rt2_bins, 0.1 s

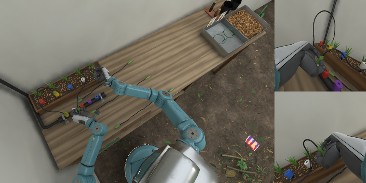R 758 -178 164, 71 56 -42, 63 -77 5, 1, tips 19 35 105, 18 58 107, 7 45 62. L 679 34 107, 76 -40 -52, -55 -82 -17, 3, tips 18 -34 106, 18 -58 107, 6 -46 62. Base. Camera 286 11 1047, 19 -31 -93, -75 -66 7

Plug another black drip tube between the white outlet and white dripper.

0 133 135 129 136 123 126 255 128 128 128 128 128 128 128 128 128 131 131 129 116 122 136 255 128 128 128 128 128 128 128 128 128 128 128 128
